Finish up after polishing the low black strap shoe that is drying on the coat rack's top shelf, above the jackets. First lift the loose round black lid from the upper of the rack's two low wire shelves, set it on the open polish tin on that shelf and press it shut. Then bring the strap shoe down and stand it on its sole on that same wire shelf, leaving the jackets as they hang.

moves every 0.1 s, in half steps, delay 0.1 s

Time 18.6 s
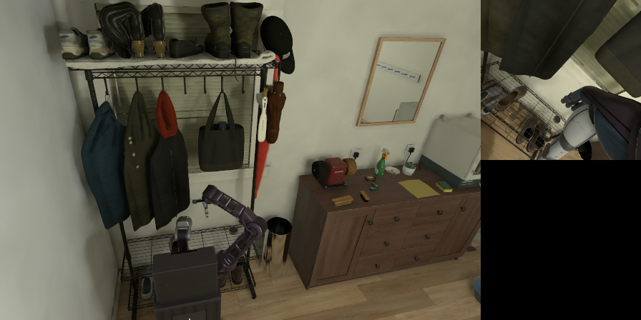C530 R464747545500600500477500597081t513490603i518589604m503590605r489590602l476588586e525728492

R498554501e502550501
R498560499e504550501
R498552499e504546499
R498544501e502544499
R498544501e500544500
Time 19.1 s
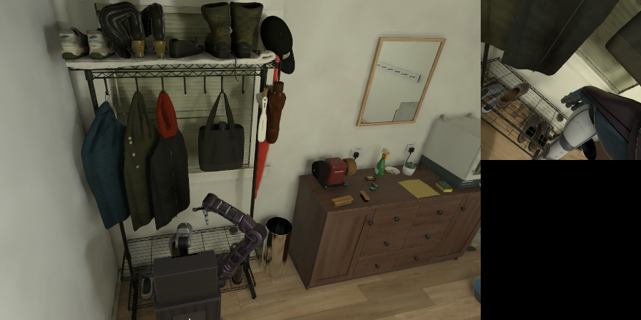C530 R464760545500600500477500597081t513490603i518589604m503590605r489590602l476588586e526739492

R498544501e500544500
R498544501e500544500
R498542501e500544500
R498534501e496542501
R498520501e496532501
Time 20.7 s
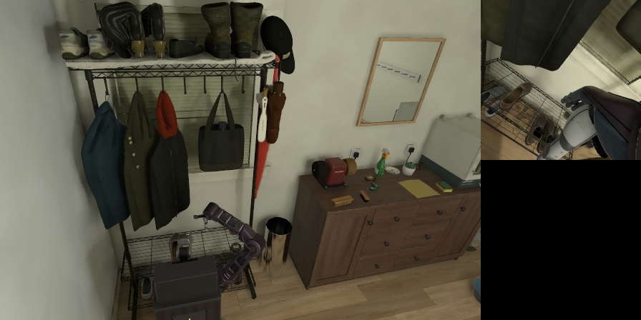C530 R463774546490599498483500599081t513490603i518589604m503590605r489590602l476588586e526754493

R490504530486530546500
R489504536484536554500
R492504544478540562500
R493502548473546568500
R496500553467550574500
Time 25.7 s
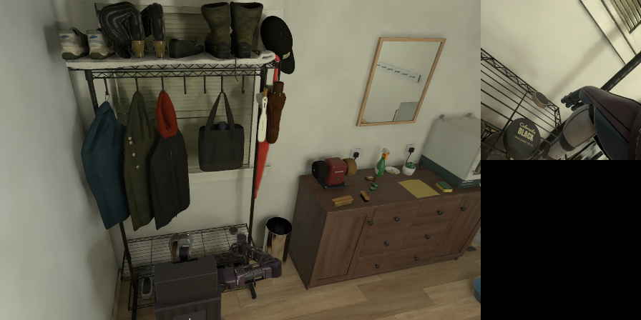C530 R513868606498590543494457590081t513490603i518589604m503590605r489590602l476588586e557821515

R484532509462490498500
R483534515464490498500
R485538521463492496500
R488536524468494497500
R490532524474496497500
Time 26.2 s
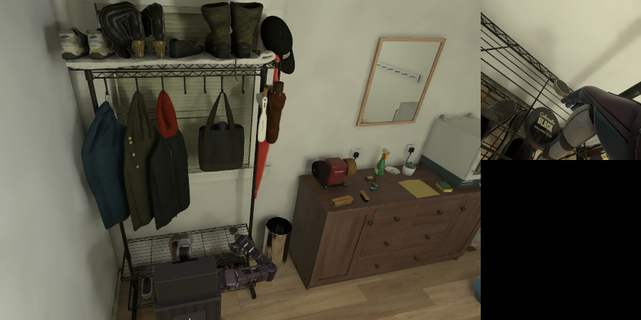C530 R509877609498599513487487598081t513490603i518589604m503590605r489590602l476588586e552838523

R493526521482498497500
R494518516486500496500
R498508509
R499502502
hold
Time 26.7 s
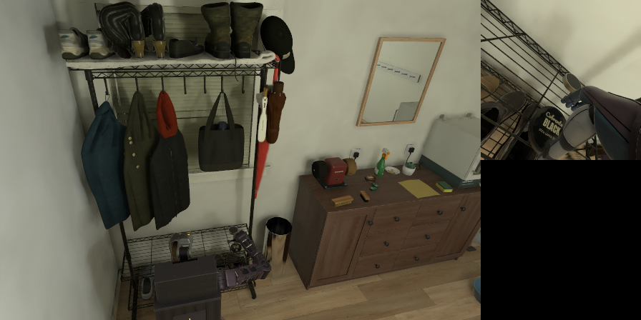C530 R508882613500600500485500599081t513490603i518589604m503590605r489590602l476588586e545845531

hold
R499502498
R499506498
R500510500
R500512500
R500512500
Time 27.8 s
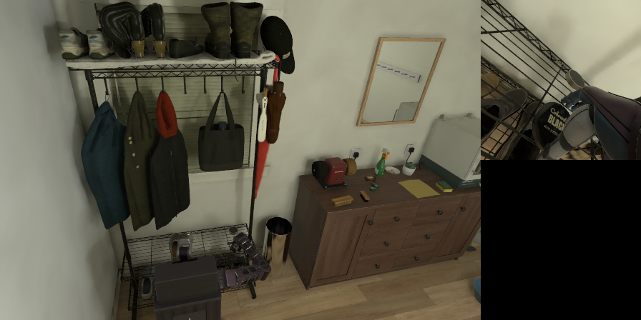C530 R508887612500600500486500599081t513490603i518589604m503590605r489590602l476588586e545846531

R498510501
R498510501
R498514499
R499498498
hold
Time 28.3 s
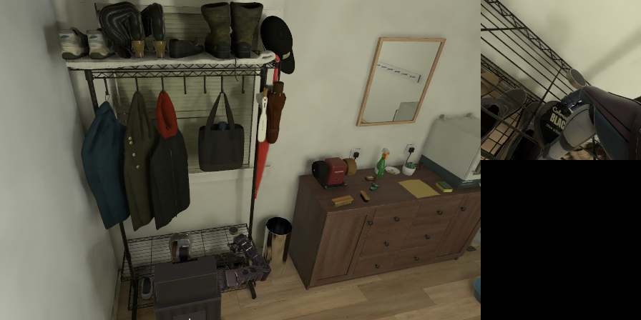C530 R508888612500600502486499599081t513490603i518589604m503589605r489590602l476588586e545847530

hold
hold
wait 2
Rt500510501i500490501m500489500r500489500l500492504
Rt500505502i500498501m500498501r500494500l500496502
Rt500511503i500494502m500495501r500493500l500495503
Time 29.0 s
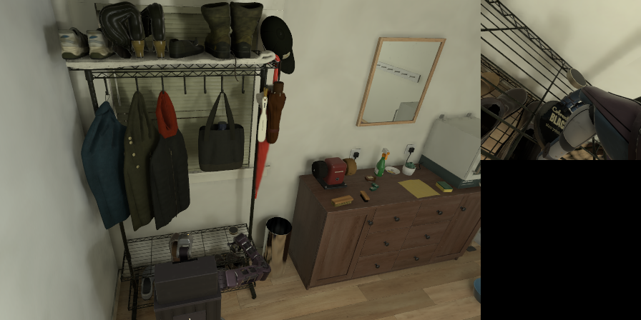C530 R508888612500600500486500599078t513494604i518584605m503585605r490584602l476584588e545847531

Rt500509502i500495501m500498500r500497500l500497501
Ri500494501m500497500
Rm500496500
Rm500497500
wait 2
R498488501
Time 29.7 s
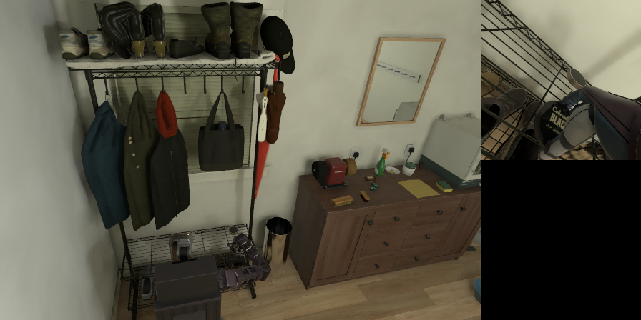C530 R508888612500600500486500599075t513497605i518584606m503585605r490580602l476580589e545847531

R498472501
R498450509500502500500
R497436519500508500500
R495438549500518500500e470488548
R492450575500528500500e451484570
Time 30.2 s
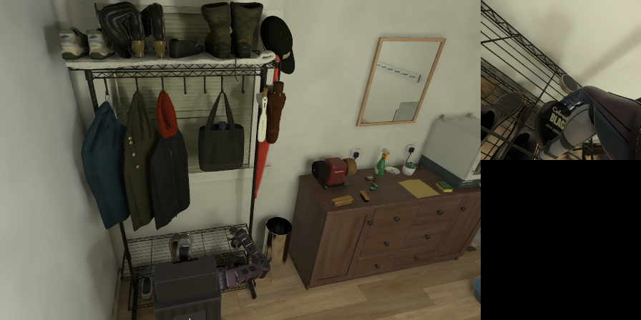C530 R508878615500600500489500599075t513497605i518584606m503584605r490580602l476580589e544845533

R490468596500534500500e437476580
R489480601500538500500e425474581
R492486602502538499500e414478578
R490490598501536498500e401478576
R492492588501532498500
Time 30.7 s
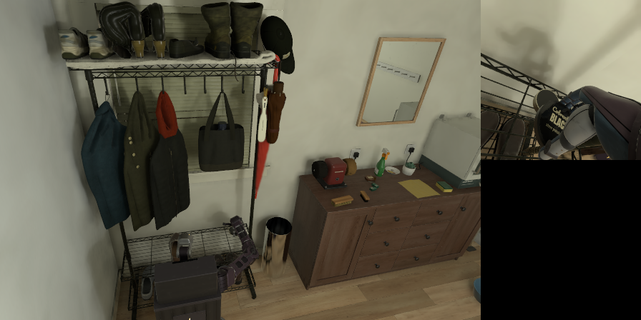C530 R506871639499600499519501598075t513497605i518584606m503584605r489580602l476580589e528840552

R492492573501528498500
R494494554504520499500
R496496537504514499500
R499498519
hold
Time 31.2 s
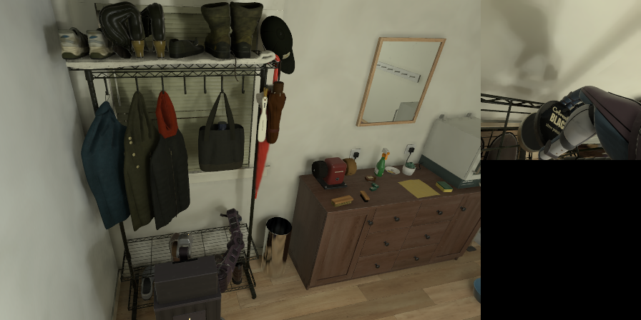C530 R504870654499600500537500593075t513497605i518584606m503584605r489580602l476580589e506832565

hold
hold
R497508497505502496500
R494520493511502495500
R491534490517500493500
R490538488521500492500
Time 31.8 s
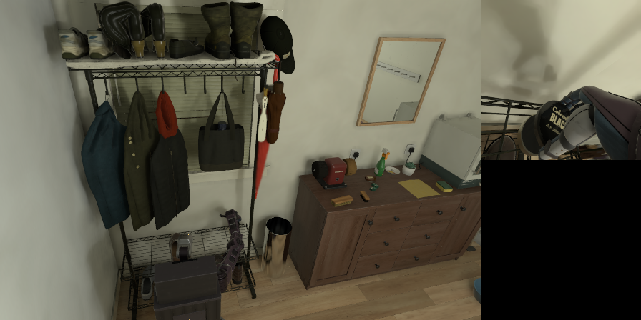C530 R504872654502600504538496593075t513497605i518584606m503584605r489580602l476580589e506834564

R490536488519500493500
R491528490515500494500
R492522494510498497500
R497516497
R500512500500500500500
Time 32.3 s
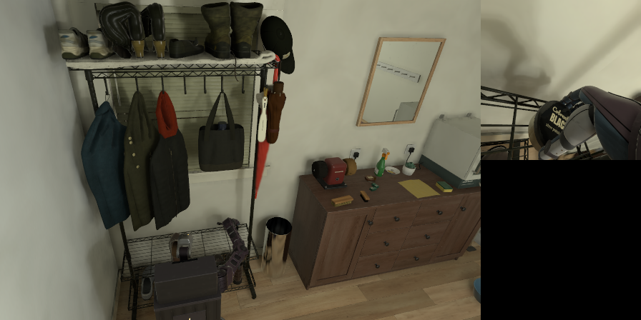C530 R502880652507598517537481591075t513497605i518584606m503584605r489580602l476580589e513844559

R500510500
R501504502
R502500506
R503498510
R502500508
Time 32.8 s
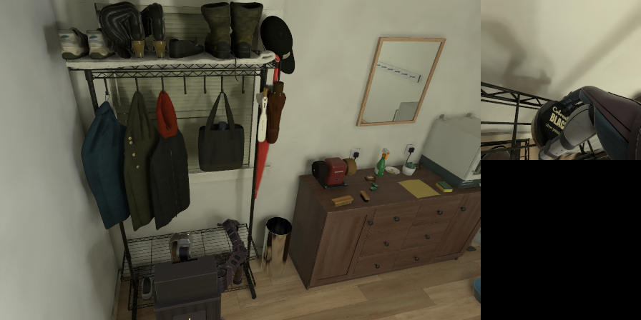C530 R502882653507598517537481591075t513497605i518584606m503584605r489580602l476580589e512844559

R502500506492500502500
R502502506485500506500
R501502504481500507500
R501502502481500507500t500506501i499496501m501496501
R501502502485500506500
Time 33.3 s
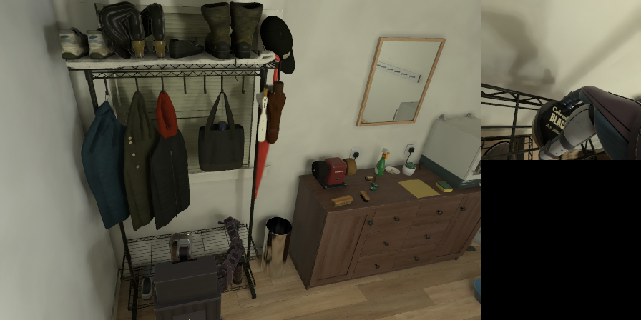C530 R503884655504600509537490592075t513497605i518584606m503584605r489580602l476580589e506841562

R500504500489500505500
hold
hold
R499498498499500498500
hold
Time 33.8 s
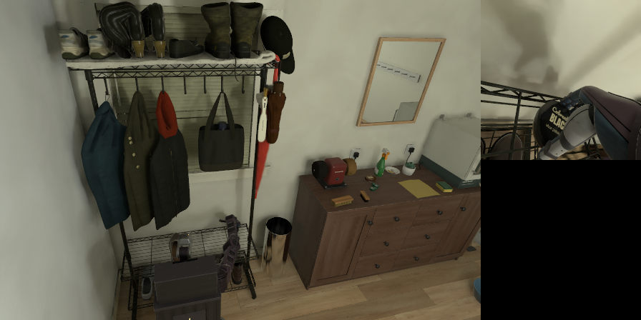C530 R503884655500600501537500593075t513496605i518584606m504584606r490580602l476580589e500837565

hold
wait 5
Rt500504501i500498500m500499500
Rt499500500i500499500m500499500
Rt500498500i500502500m500502500r500502500l500502500
Rt500497499i500503499m500503500r500504500
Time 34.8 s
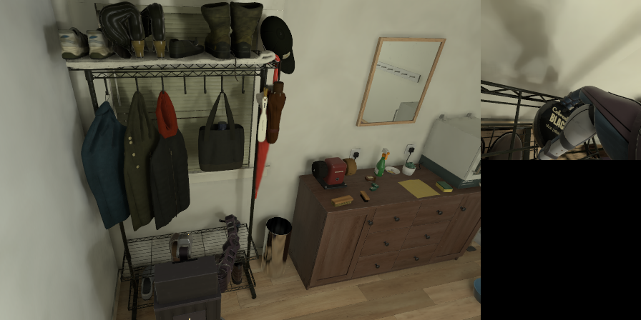C530 R503885655500600500537500593076t513495605i518584605m504584606r490580602l476580589e499837565

Rm500503500
Ri500501500r500506500l500504498
Rt500499500i500503499r500505500l500505498
Rr500504500
Rt500499500m500501500l500505497
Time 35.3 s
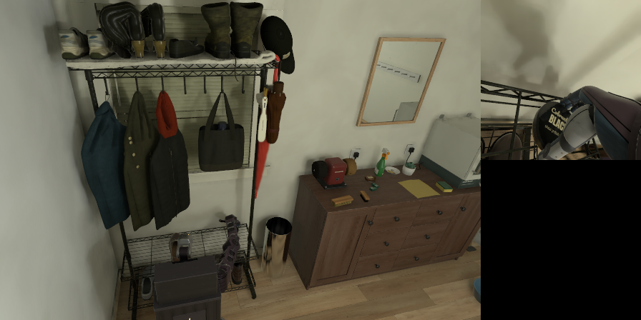C530 R503885655500600500537500593081t513492604i518586605m504587606r489587602l476585588e499837565

Rt500499500r500501500l500503498
hold
Rt500499500
R499496496l500501499
Rm500501499
R499492498
R500486500
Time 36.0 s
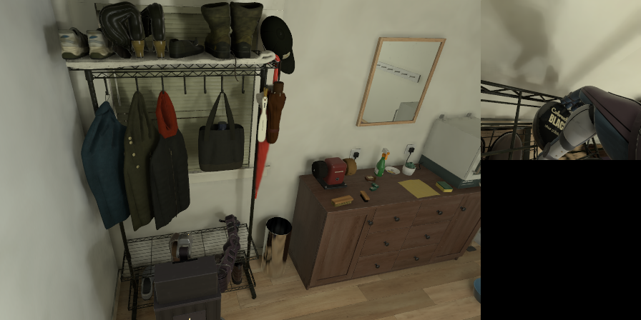C530 R503884655500600500537500593081t512491604i518588605m504588606r489589602l477585587e500837565

R498480499t500511501i500486501m500489500r500489500l500490504
R497478497t500515501m500487500l500489504
R499482496i500488500m500488500r500489500l500488503
R499488498t500510499i500491499m500488500r500489500l499495500
Rt500499500i500501500m500499500r500492500l499500499
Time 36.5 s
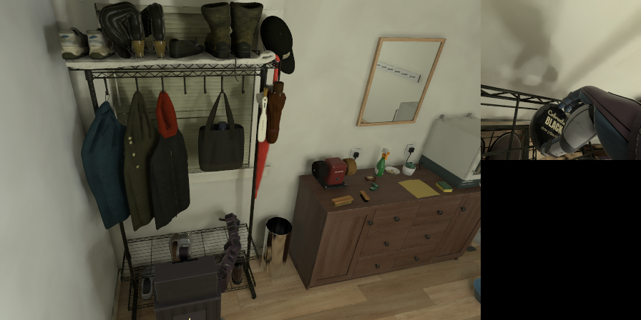C530 R503881654500600500537500593059t513504605i518574606m504577605r489578602l478572593e501836565

Rt501513499i500493500m500495500r500492500l499499499
Rt500505500i500496500m500495500r500497500
Rt500504500i500496500m500495500r500497500l500498500
Rt500504500i500497500m500499500
Rt500499500i500499500m500498500
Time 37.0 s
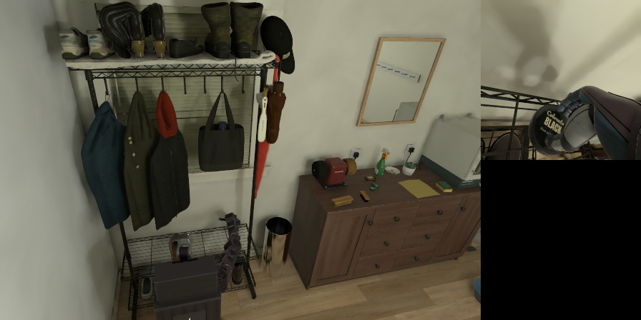C530 R503880654500600500537500593041t513514605i518566606m504569605r489567603l477569592e501836565

R499500498
hold
R499502498
R499504498
R499508498
R499512498
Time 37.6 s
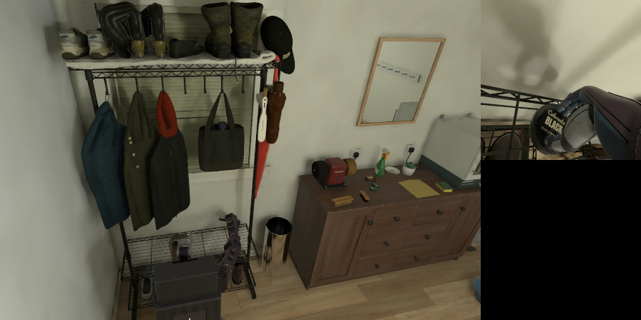C530 R503881654500600500537500593042t513512604i518566605m504566605r489567603l477568592e501836565

R499512498
R499514498
R499520498498500501500i500501500
R499526498
R499528498t500501500
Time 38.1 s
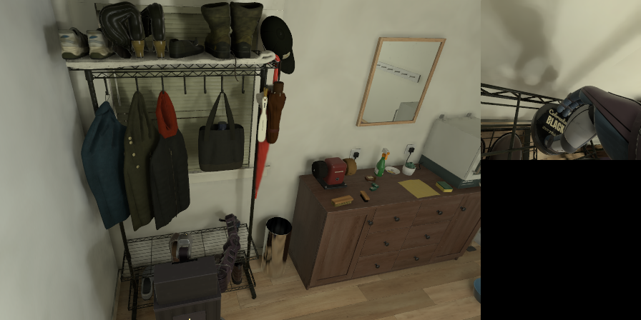C530 R503882655500600501537499593042t513512604i517566605m504566605r489567603l477568592e500836565

hold
hold
R499506496503500497500m500501501
R498482494509500495500
R490450486519496495500i501501500e575518472
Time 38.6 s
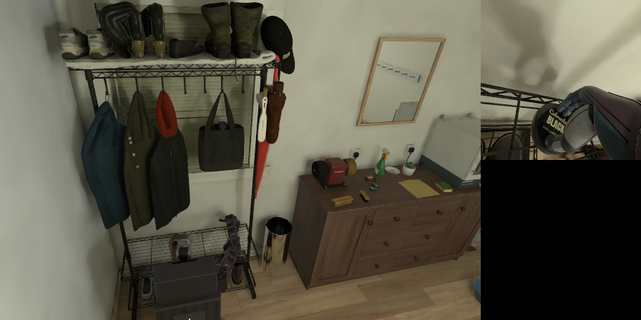C530 R503882654501600502537498593042t512512604i517567605m503567605r489567603l477568592e501837565

R478422475527490492500i500499500m500499500r500496500l500497500
R465420456529482494500t501512499i500494500m500496499
R455432444530476496500t500503500i500496500
R449440438530474498500t501517497i500491499m500494499
R447442438531472500500t500497500i500501500m500499500
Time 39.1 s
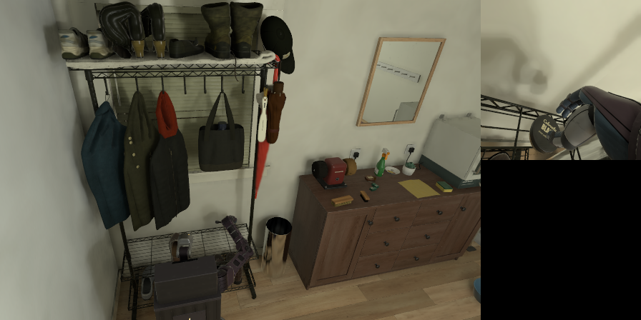C530 R495866646504597525524475594032t513519604i518563605m503564605r489564603l477566592e520841556

R447442438531472500500i500502500
R447440436530472498500
R448436436530472498500i500501500
R448430434530472498500e539486470
R449422431530474498500
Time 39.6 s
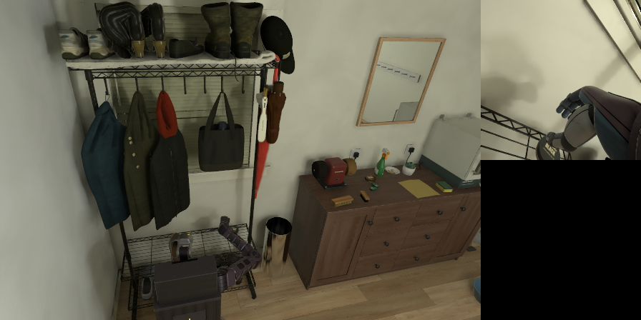C530 R482851632496587550502450587034t513516604i518563605m503563605r490563603l477566592e532842547

R451416431529476498500
R456410432525476499500
R461408434521480500500
R467404436519482501500
R470402440515486502500
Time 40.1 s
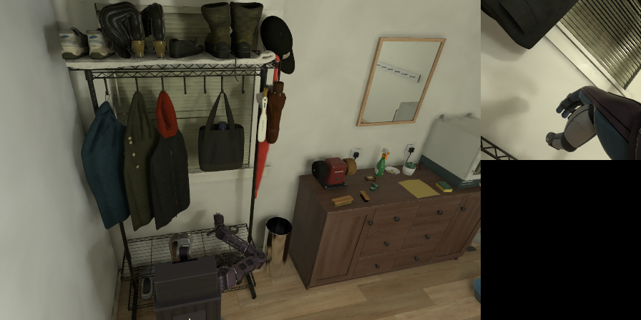C530 R471829615486574566486432572035t513516604i518563605m503563605r490563603l477566592e539837543

R475398441513488502500e501462510
R478398444511490501500e494458516
R480394445509490502500e498440513
R483396447507492502500e502424508
R485394446506492500500
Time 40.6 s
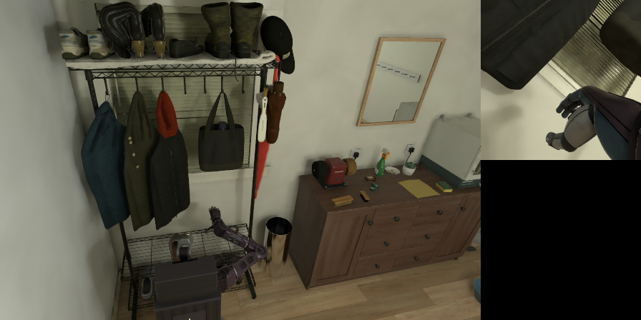C530 R465804602478567571481425564035t513516604i518563605m503563605r490563603l477566592e538827546

R488392449508492500500e503414495
R488390451508490498500e502406487
R491390453508490498500e508408477
R491390455506488498500e501414475
R494388456508488498500e500420471
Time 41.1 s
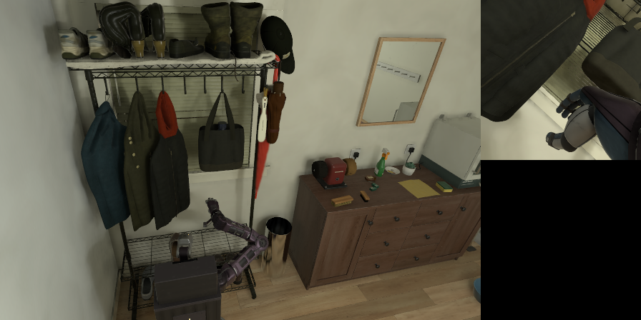C530 R463777590473563573475422557035t513516604i518563605m503563605r490563603l477566592e538805545

R496386457507488496500e497422468
R497386459507488494500e495422462
R499386461507488494500e490430465
R502386462509486493500e482438474
R502386464509486493500e478440475
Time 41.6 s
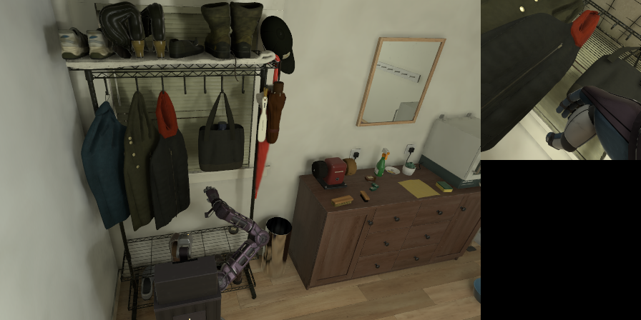C530 R462749580468560573466421551035t513516604i518563605m503563605r490563603l477566592e537786537

R502386464509486493500e471440477
R500388465509488493500e463442481
R501390466508488491500e456442485
R500406471507490494500e458448485
R499422475505490495500
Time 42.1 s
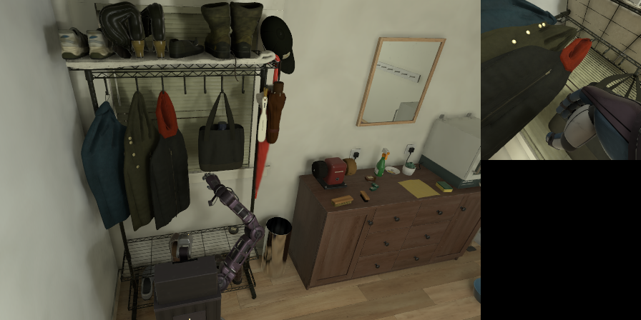C530 R463721571464558573455420541035t513516604i518563605m503563605r490563603l477566592e528770532

R499442484503494497500
R499458488503496497500
R500478494
hold
hold
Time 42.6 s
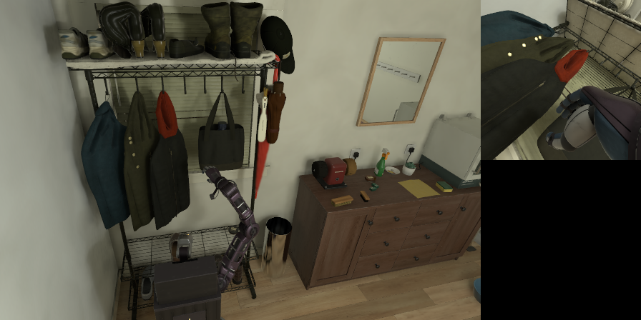C530 R463709568462557573452421537035t513516604i518563605m503563605r490563603l477566592e521762529

hold
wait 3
R496500501
hold
hold
R498500499
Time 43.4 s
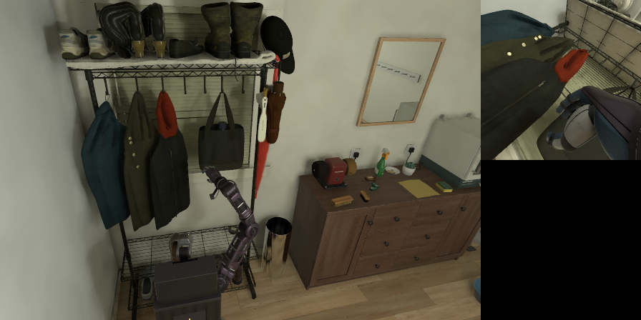C530 R463710568462557573452421537035t513516604i518563605m503563605r490563603l477566592e521763529

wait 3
R498494499
R498488499e504488499
R498480499e506480500
R498472499e506472500
R498466501e502468501
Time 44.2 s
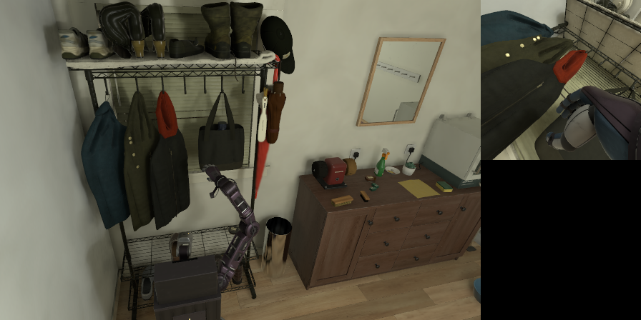C530 R463707568462557573452421537035t513516604i518563605m503563605r490563603l477566592e521760529

R498458501e502462499
R498454499e500456500
R498448499e498452499
R498442499e493448498
R498444499e493450498
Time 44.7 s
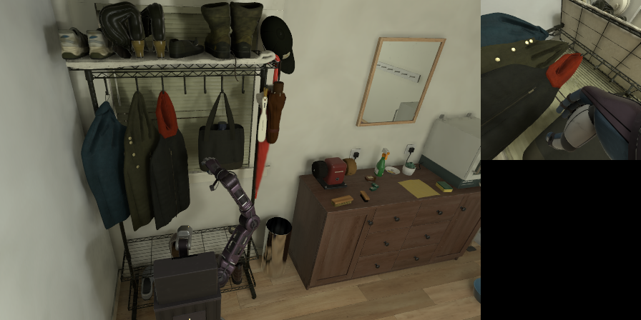C530 R463695568462557573452421537035t513516604i518563605m503563605r490563603l477566592e521750529

R498450499e498454501
R498454501e502456499
R498458501e504458501
R498458499e504458501
R498454499e502456501
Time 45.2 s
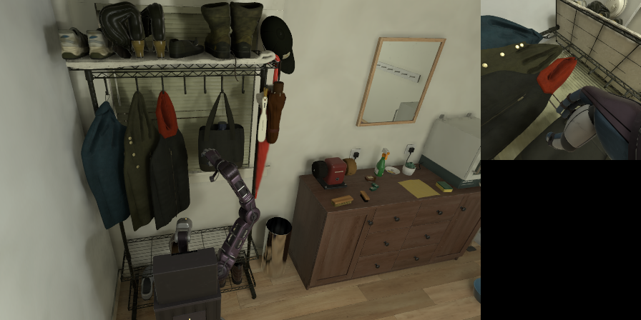C530 R463683568462557573452421537035t513516604i518563605m503563605r490563603l477566592e520738528

R498452499e502454499
R498452499e500454500
R498454499e502456501
R498452499e502454501
R498452501e502452499
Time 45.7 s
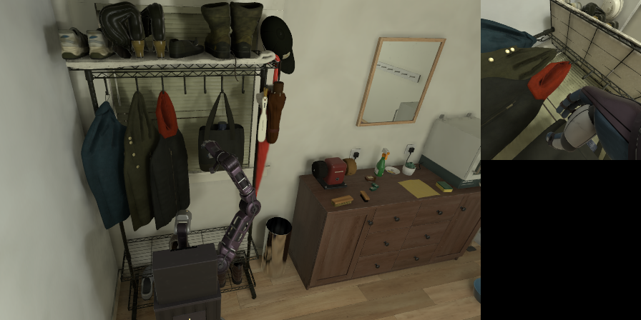C530 R463671568462557573452421537035t513516604i518563605m503563605r490563603l477566592e520726529

R498454501e502454499
R496452499e500456500
R498454499e500456500
R498454499e502456499
R498452499e502456499
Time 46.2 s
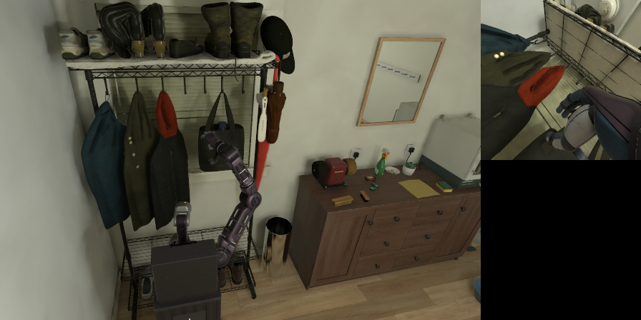C530 R463660568462557573452421537035t513516604i518563605m503563605r490563603l477566592e520714528

R498452499e502454501
R498452499e502454501
R498452501e502454499
R498454499e502456499
R496456499e502458501
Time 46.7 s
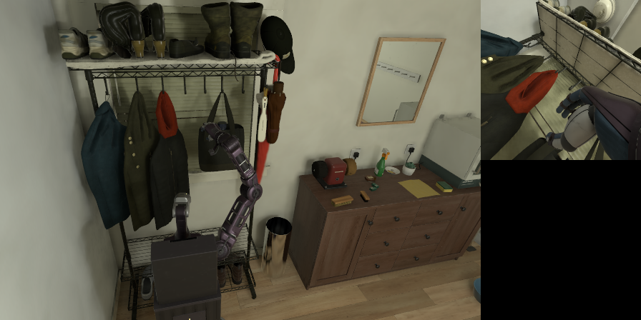C530 R463648568462557573452421537035t513516604i518563605m503563605r490563603l477566592e520702529

R498454499e502456501
R498454501e502454501
R498450499e500454500
R496452499e500454500
R496452499e502454499
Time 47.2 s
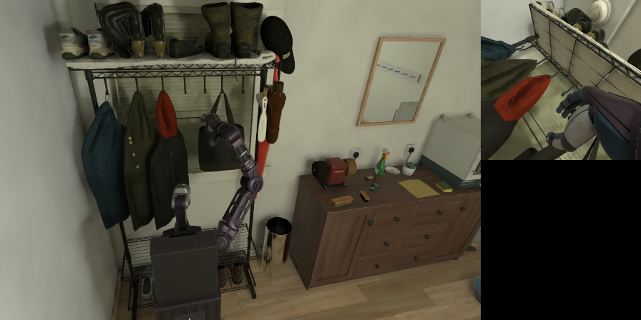C530 R463636568462557573452421537035t513516604i518563605m503563605r490563603l477566592e520691529

R498454499e504456499
R498452499e502456499
R498454499e502456499
R496454499e502456499
R498456499e502458501
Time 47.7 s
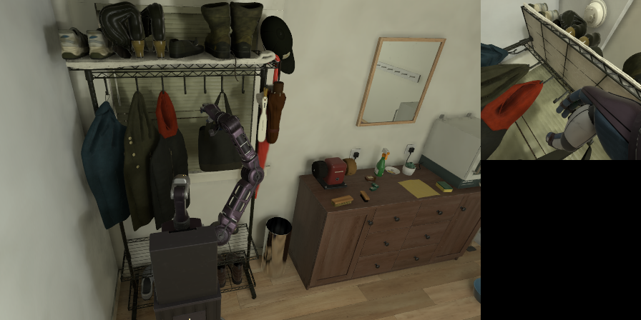C530 R463624568462557573452421537035t513516604i518563605m503563605r490563603l477566592e520679528

R498454499e502456501
R498456499e504456501
R498458499e507458502
R498464499e509464504
R498472501e507470502
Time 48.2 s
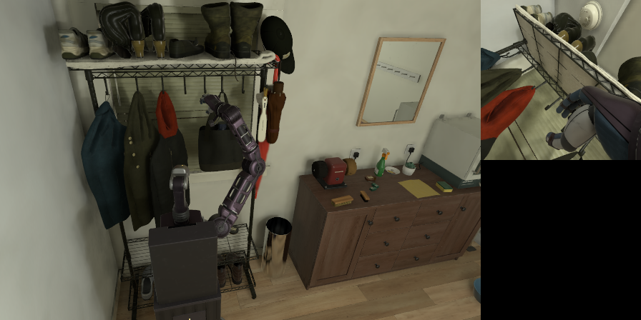C530 R463614568462557573452421537035t513516604i518563605m503563605r490563603l477566592e520668529

R496480501e504480501
R496486499e502488499
hold
R498496499
hold
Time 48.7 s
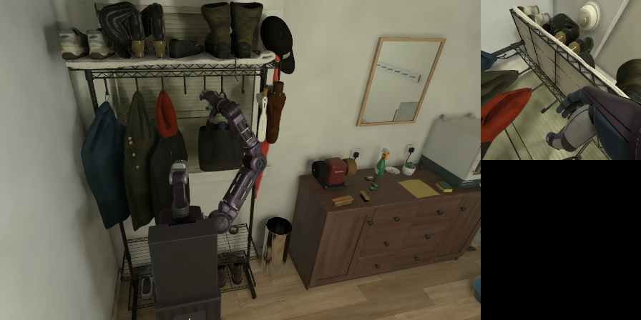C530 R463610568462557573452421537035t513516604i518563605m503563605r490563603l477566592e521663529

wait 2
R498496499
R498492499
R498484499e502486499
R496476499e504478501
R496468499e504468501
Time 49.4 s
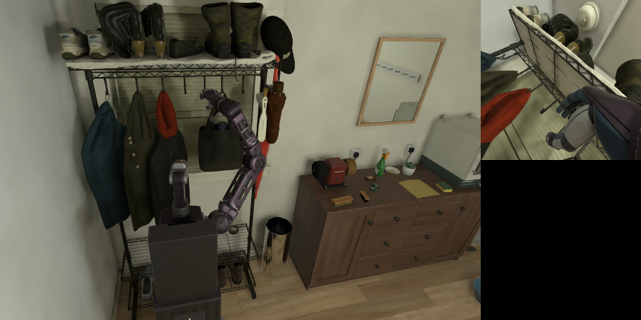C530 R463608568462557573452421537035t513516604i518563605m503563605r490563603l477566592e521661529

R498462499e502464501
R498452499e500456500
R498446499e498450499
R496440499e493446496
R496446499e496450499
